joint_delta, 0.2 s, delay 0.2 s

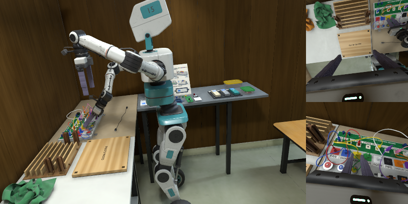R joints 85 0 -116 84 38 -67 105, 575 55 852, 70 4 -71, 6 -100 0, 27. L joints 137 62 -108 91 -67 113 -149, 410 379 1189, 0 0 -100, 0 -100 0, 128. Torso joints 382. Base. Camera 100 1493 1481, -1 -94 -34, -99 5 -10

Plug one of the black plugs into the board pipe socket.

R570536596656611372590500 L502497501496501503499500 T497 B500500500
